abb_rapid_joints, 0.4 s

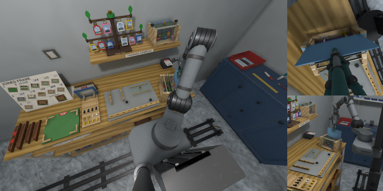R joints 45 -6 33 96 -16 60 22, 472 -358 229, 0 0 -100, -98 -22 0, 7. Torso joints 863. Camera 5 146 863, 51 -18 -84, -34 -94 0
MoveAbsJ [45.0,-5.8,33.0,95.6,-16.4,60.1,22.2], vmax, fine, tool0;
g_MoveTo 7.2;
Set_torso [863.3];

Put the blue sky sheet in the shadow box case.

MoveAbsJ [44.2,-4.8,41.3,100.1,-11.9,44.9,26.6], vmax, fine, tool0;
g_MoveTo 0.0;
